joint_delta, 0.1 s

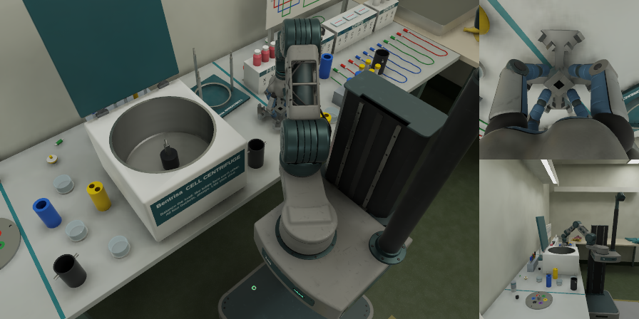R joints 128 1 46 91 0 43 -46, -313 -470 50, 0 0 -100, 12 -99 0, 54, tips 0 -37 157, 36 0 158, 0 36 157, -36 0 157. Torso joints 591. Base. Camera 494 269 1053, -40 -50 -77, -77 64 -1

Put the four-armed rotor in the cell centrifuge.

R499501506499500494500496t500505500i495500500m500495500r505500500 B500500500
